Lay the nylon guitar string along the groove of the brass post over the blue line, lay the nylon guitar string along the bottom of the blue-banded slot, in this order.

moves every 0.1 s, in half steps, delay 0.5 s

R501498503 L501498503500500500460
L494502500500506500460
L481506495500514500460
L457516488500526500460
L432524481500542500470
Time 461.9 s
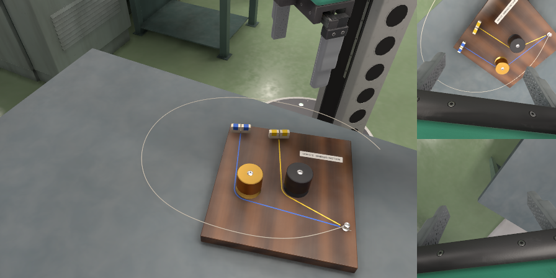C547 R450562442500600500529500404110e459520534 L526569355500600500530500405110e618521338

L415530477500552500500
L407534474499556502500
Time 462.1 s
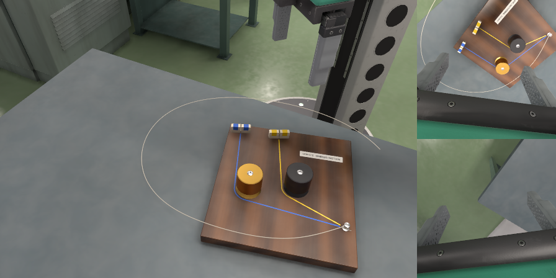C547 R450562442500600500529500404110e460520534 L526569355500600500530500405091e618521338

L407536474499556502500
L410540473499558502500
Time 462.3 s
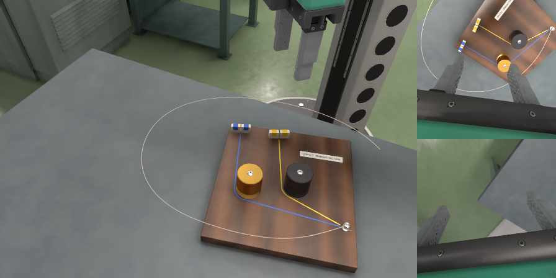C547 R450562442500600500529500404110e460520534 L523570354500600500523500403051e616519338

L412544474499558502500
L411550476499558502500
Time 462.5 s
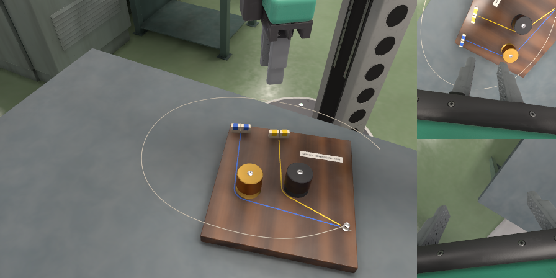C547 R450562442500600500529500404110e460520534 L515574351500600500506500400032e609513339

L415558477499558502500
L421564477499558502500
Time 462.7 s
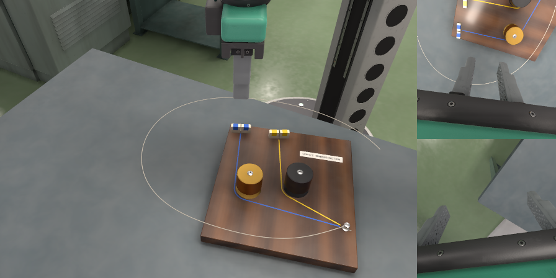C547 R450562442500600500529500404110e460520534 L504578349501600500486500401032e599508340

L433572479499554502500
R503498503 L442582483499550502500
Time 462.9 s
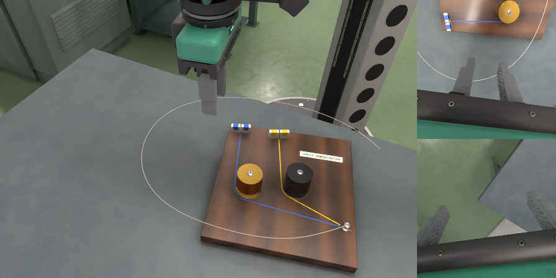C547 R450562442500600500529500404110e460520534 L495582346501600500465500406032e588506340

L458584487499540502500
L473580492499524502500
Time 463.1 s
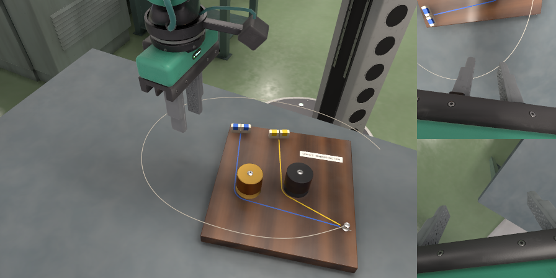C547 R450562442500600500529500404110e460520534 L485588343501600500446501416032e577506341

L487560495499512502500
L496540499
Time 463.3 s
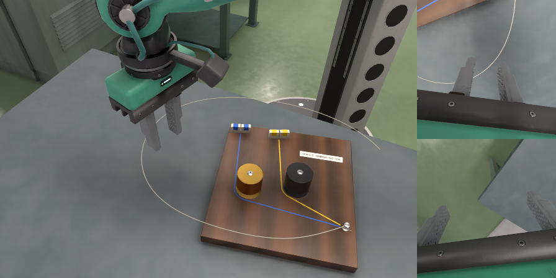C547 R450562442500600500529500404110e460520534 L477596341501600500430501429032e568509342

L499518502
hold
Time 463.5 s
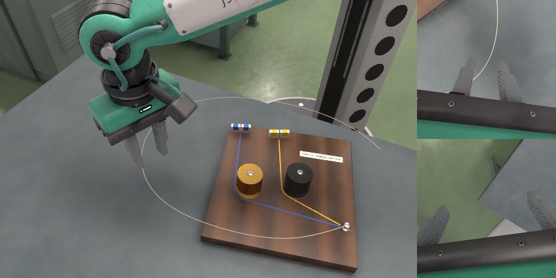C547 R450562442500600500529500404110e460520534 L471605339501600500419501442032e560513343

hold
hold
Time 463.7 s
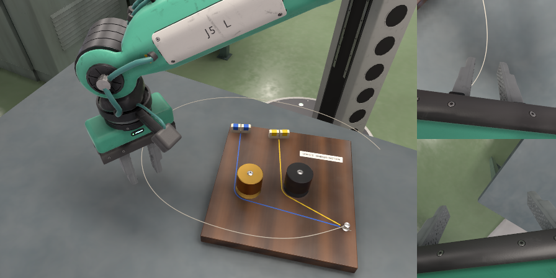C547 R450562442500600500529500404110e460520534 L468614339501600500415501448032e554518343

hold
hold
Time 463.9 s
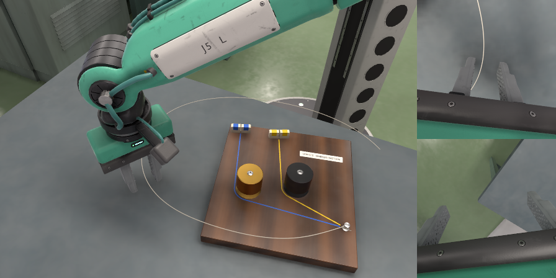C547 R450562442500600500529500404110e460520534 L468617338501600500414501449032e553520343

L503494503
L505494504
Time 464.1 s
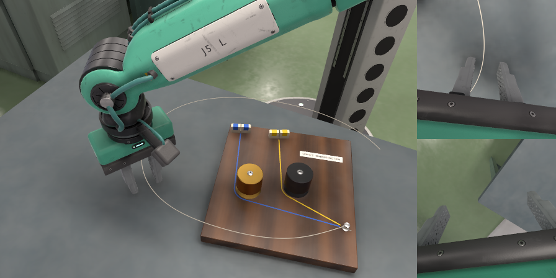C547 R450562442500600500529500404110e460520534 L468618338501600500414501449032e552521343

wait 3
L501498503
L505502504
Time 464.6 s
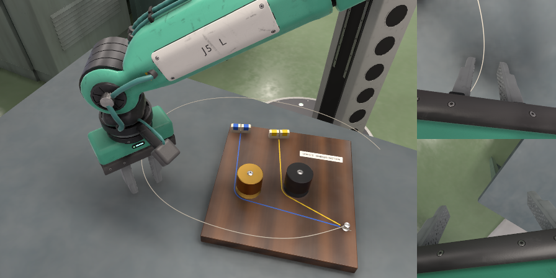C547 R450562442500600500529500404110e460520534 L468617338500600500414500449032e553521343

L506506507
L507508505
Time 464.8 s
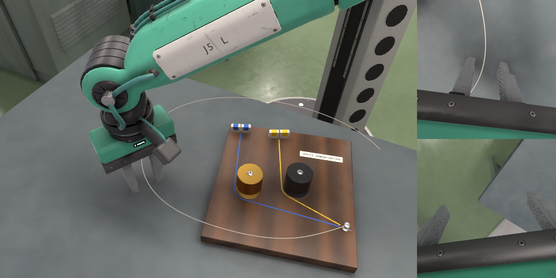C547 R450562442500600500529500404110e460520534 L468617339500600500414500449032e553521343

L507508505
L505508504
L503508503
L501508503
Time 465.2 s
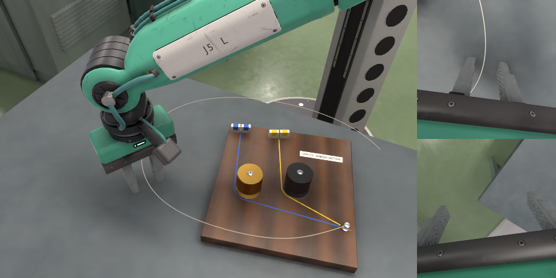C547 R450562442500600500529500404110e460520534 L469618339500600500414500449032e553521343

L501508503
L501506503
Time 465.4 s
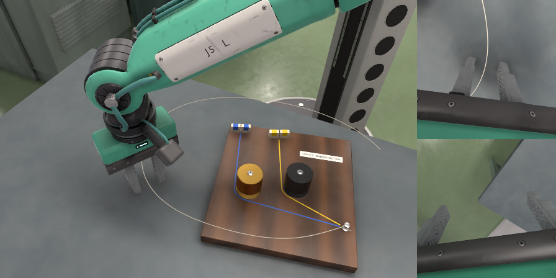C547 R450562442500600500529500404110e460520534 L469619339500600500414500449032e553521343

L501498503
hold
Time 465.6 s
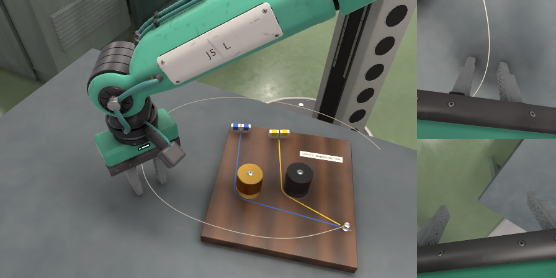C547 R450562442500600500529500404110e460520534 L470620339500600500414500449032e553521343

hold
hold
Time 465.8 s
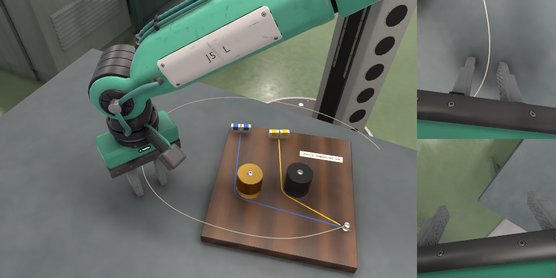C547 R450562442500600500529500404110e460520534 L470621339500600500414500449032e553522343

hold
hold
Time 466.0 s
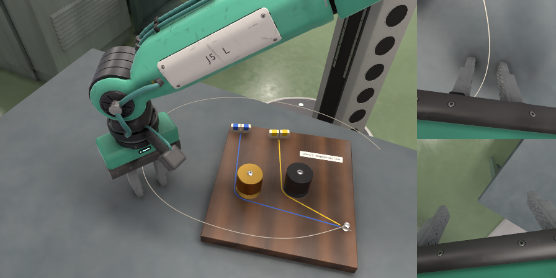C547 R450562442500600500529500404110e460520534 L469621339500600500414500449032e553522343

L501498503500500500468
hold
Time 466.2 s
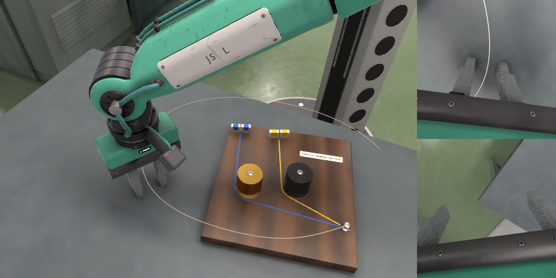C547 R450562442500600500529500404110e460520534 L469621339500600500414500449031e553522343

hold
hold
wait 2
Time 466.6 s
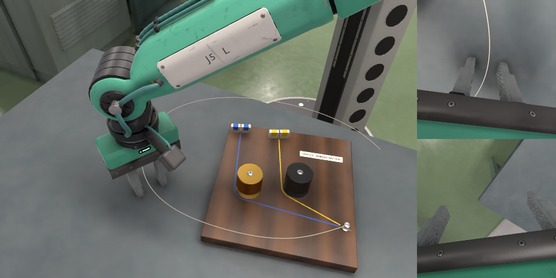C547 R450562442500600500529500404110e460520534 L469621339500600500414500449031e553522343

L501492513499500502500
L501486526503502503500
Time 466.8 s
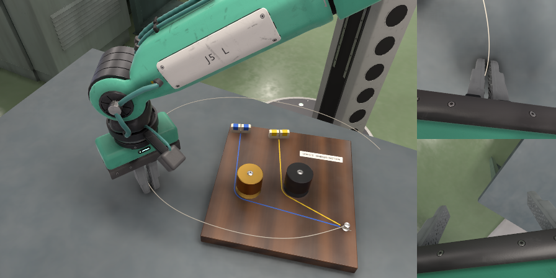C547 R450562442500600500529500404110e460520534 L469621339500600500414500448000e552522343

L501480549510506508500
L506478570515508510500e513482500
L517482585516514508500e515478501
